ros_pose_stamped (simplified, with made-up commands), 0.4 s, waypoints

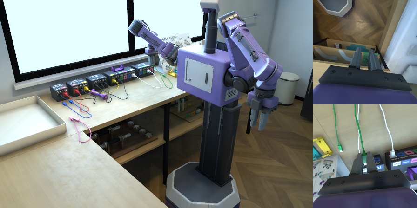R -78 -662 139, -1 -5 -100, 100 -8 -1, 15. L 330 486 276, 0 0 -100, 0 100 0, 24. Base. Camera 1181 923 801, -57 -69 -45, -77 64 0
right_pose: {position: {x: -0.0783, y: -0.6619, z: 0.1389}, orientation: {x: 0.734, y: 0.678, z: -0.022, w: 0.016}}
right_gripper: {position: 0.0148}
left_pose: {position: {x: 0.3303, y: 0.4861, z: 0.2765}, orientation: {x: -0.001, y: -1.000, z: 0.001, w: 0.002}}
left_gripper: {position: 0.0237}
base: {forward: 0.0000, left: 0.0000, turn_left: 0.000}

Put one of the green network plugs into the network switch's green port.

right_pose: {position: {x: 0.0821, y: -0.6828, z: 0.1376}, orientation: {x: 0.713, y: 0.701, z: -0.015, w: 0.018}}
right_gripper: {position: 0.0000}
left_pose: {position: {x: 0.3298, y: 0.4861, z: 0.2764}, orientation: {x: -0.001, y: -1.000, z: 0.001, w: 0.002}}
base: {forward: 0.0001, left: 0.0000, turn_left: 0.000}
